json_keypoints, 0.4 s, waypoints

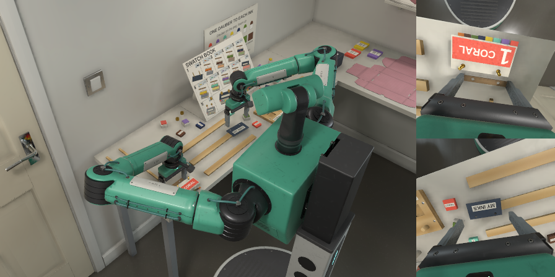R 473 -367 870, -1 0 -100, 21 98 0, 106. L 481 70 812, 0 0 -100, 12 99 0, 100. Base. Camera -286 839 2055, 45 -58 -68, -79 -61 0
{"right": {"points": [473.8, -367.5, 989.9, 459.4, -428.9, 869.8, 486.5, -305.4, 869.9]}, "left": {"points": [481.3, 70.2, 932.1, 488.3, 129.4, 812.0, 473.6, 10.7, 812.2]}, "base": [0.0, 0.0, 0.000]}

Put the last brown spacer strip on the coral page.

{"right": {"points": [473.4, -367.7, 989.3, 458.9, -429.1, 869.2, 486.1, -305.6, 869.4]}, "left": {"points": [481.0, 70.3, 941.9, 487.6, 127.5, 821.5, 474.1, 11.7, 822.2]}}
